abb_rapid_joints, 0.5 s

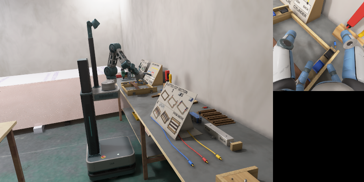R joints -71 121 14 138 -50 15 55, 476 117 141, 60 44 -67, 23 -90 -38, 127, tips 0 -93 157, 93 0 158, 0 52 157, -35 0 158. Torso joints 572. Base. Camera -42 -2009 597, 19 95 -25, 98 -21 -7
MoveAbsJ [-71.5,121.3,14.0,138.2,-50.2,15.3,54.7], vmax, fine, tool0;
g_MoveTo 126.7;
Set_thumb [0.0,-93.4,157.4];
Set_index [93.3,0.0,157.6];
Set_middle [0.0,52.3,157.0];
Set_ring [-35.3,0.0,157.8];
Set_torso [571.8];
Set_base [0.0,0.0,0.0];

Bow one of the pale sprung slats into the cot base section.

MoveAbsJ [-64.5,113.6,12.8,137.6,-37.3,-3.8,76.7], vmax, fine, tool0;
g_MoveTo 126.4;
Set_thumb [0.0,-93.5,157.1];
Set_index [93.1,0.0,157.6];
Set_middle [0.0,52.5,157.2];
Set_ring [-35.5,0.0,157.7];
